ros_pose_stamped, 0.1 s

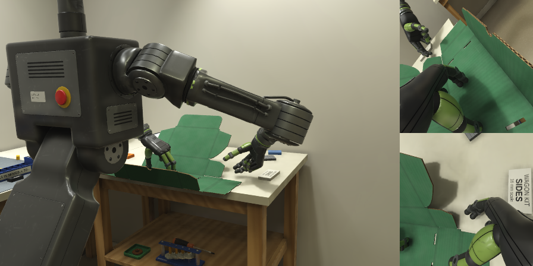R 460 -228 860, -33 80 -51, 81 -4 -59, 83, tips 15 -2 124, 23 97 125, 6 96 125, -10 40 66, -21 39 60. L 405 37 817, 14 -1 -99, 4 100 0, 77, tips 14 -1 125, 22 -94 125, 6 -93 126, -10 -41 65, -21 -39 59. Base. Camera -601 -675 1184, 87 47 -18, 47 -88 -3
right_pose: {position: {x: 0.4596, y: -0.2284, z: 0.8604}, orientation: {x: -0.714, y: -0.495, z: -0.105, w: 0.484}}
right_gripper: {position: 0.0832}
right_thumb: {thumb_x: 0.0153, thumb_y: -0.0019, thumb_z: 0.1243}
right_index: {index_x: 0.0234, index_y: 0.0969, index_z: 0.1253}
right_middle: {middle_x: 0.0064, middle_y: 0.0956, middle_z: 0.1249}
right_ring: {ring_x: -0.0097, ring_y: 0.0401, ring_z: 0.0658}
right_little: {little_x: -0.0215, little_y: 0.0388, little_z: 0.0599}
left_pose: {position: {x: 0.4052, y: 0.0374, z: 0.8173}, orientation: {x: 0.020, y: 0.997, z: -0.003, w: 0.069}}
left_gripper: {position: 0.0774}
left_thumb: {thumb_x: 0.0143, thumb_y: -0.0014, thumb_z: 0.1249}
left_index: {index_x: 0.0224, index_y: -0.0942, index_z: 0.1249}
left_middle: {middle_x: 0.0061, middle_y: -0.0934, middle_z: 0.1255}
left_ring: {ring_x: -0.0095, ring_y: -0.0405, ring_z: 0.0647}
left_little: {little_x: -0.0211, little_y: -0.0394, little_z: 0.0585}
base: {forward: 0.0000, left: 0.0000, turn_left: 0.000}

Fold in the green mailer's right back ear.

right_pose: {position: {x: 0.4623, y: -0.2130, z: 0.8561}, orientation: {x: -0.702, y: -0.503, z: -0.103, w: 0.493}}
right_gripper: {position: 0.0816}
right_thumb: {thumb_x: 0.0152, thumb_y: -0.0009, thumb_z: 0.1241}
right_index: {index_x: 0.0234, index_y: 0.0951, index_z: 0.1252}
right_middle: {middle_x: 0.0064, middle_y: 0.0952, middle_z: 0.1250}
right_ring: {ring_x: -0.0098, ring_y: 0.0396, ring_z: 0.0653}
right_little: {little_x: -0.0213, little_y: 0.0391, little_z: 0.0597}
left_pose: {position: {x: 0.4035, y: 0.0404, z: 0.8079}, orientation: {x: 0.022, y: 0.997, z: 0.007, w: 0.067}}
left_gripper: {position: 0.0779}
left_thumb: {thumb_x: 0.0149, thumb_y: -0.0014, thumb_z: 0.1250}
left_index: {index_x: 0.0237, index_y: -0.0934, index_z: 0.1258}
left_middle: {middle_x: 0.0061, middle_y: -0.0930, middle_z: 0.1255}
left_ring: {ring_x: -0.0095, ring_y: -0.0405, ring_z: 0.0648}
left_little: {little_x: -0.0209, little_y: -0.0394, little_z: 0.0586}
